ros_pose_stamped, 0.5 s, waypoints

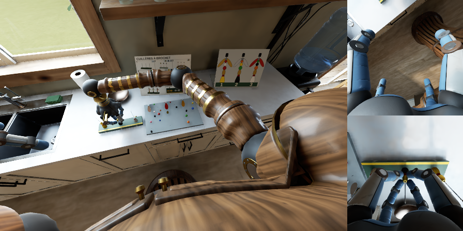R 595 216 80, 0 0 -100, 76 64 0, 19, tips 0 -20 178, 19 0 178, 0 19 178, -19 0 178. L 265 360 484, 0 0 -100, 15 -99 0, 195, tips 0 110 179, 110 0 179, 0 -110 179, -110 0 179. Base. Camera 102 -17 749, 52 -17 -84, -30 -95 0
right_pose: {position: {x: 0.5951, y: 0.2161, z: 0.0799}, orientation: {x: 0.422, y: 0.907, z: 0.000, w: 0.001}}
right_gripper: {position: 0.0192}
right_thumb: {thumb_x: 0.0000, thumb_y: -0.0201, thumb_z: 0.1780}
right_index: {index_x: 0.0195, index_y: -0.0003, index_z: 0.1782}
right_middle: {middle_x: 0.0003, middle_y: 0.0187, middle_z: 0.1779}
right_ring: {ring_x: -0.0188, ring_y: -0.0002, ring_z: 0.1783}
left_pose: {position: {x: 0.2649, y: 0.3605, z: 0.4843}, orientation: {x: 0.997, y: 0.073, z: -0.001, w: 0.000}}
left_gripper: {position: 0.1954}
left_thumb: {thumb_x: 0.0000, thumb_y: 0.1098, thumb_z: 0.1788}
left_index: {index_x: 0.1098, index_y: 0.0000, index_z: 0.1788}
left_middle: {middle_x: 0.0000, middle_y: -0.1098, middle_z: 0.1788}
left_ring: {ring_x: -0.1098, ring_y: 0.0000, ring_z: 0.1788}
base: {forward: 0.0000, left: 0.0000, turn_left: 0.000}

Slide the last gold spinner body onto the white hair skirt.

right_pose: {position: {x: 0.5947, y: 0.2162, z: 0.1025}, orientation: {x: 0.418, y: 0.908, z: -0.003, w: 0.000}}
right_gripper: {position: 0.0227}
right_thumb: {thumb_x: 0.0000, thumb_y: -0.0205, thumb_z: 0.1780}
right_index: {index_x: 0.0211, index_y: -0.0003, index_z: 0.1784}
right_middle: {middle_x: 0.0003, middle_y: 0.0206, middle_z: 0.1785}
right_ring: {ring_x: -0.0208, ring_y: -0.0002, ring_z: 0.1785}
left_pose: {position: {x: 0.2650, y: 0.3606, z: 0.4843}, orientation: {x: 0.997, y: 0.073, z: 0.000, w: 0.000}}
base: {forward: 0.0000, left: -0.0001, turn_left: -0.001}
